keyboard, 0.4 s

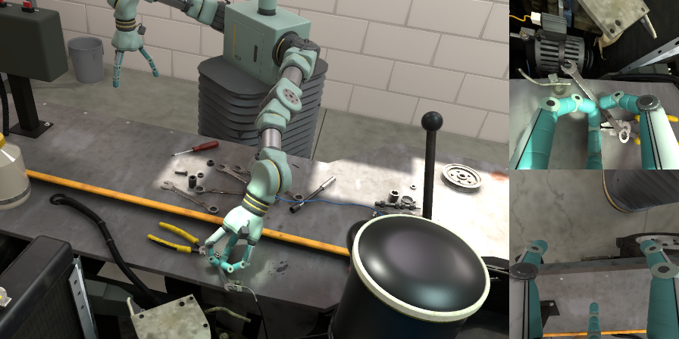R -349 674 1375, 0 100 0, 65 0 -76, 142, tips 0 -82 147, 71 41 147, -71 41 147. L -10 804 695, -42 78 -46, -81 -55 -20, 4, tips 0 16 133, 6 -4 132, -7 -3 132. Camera 796, 5 60 80, 100 -9 0

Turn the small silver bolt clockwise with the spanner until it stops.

L> a5 x4
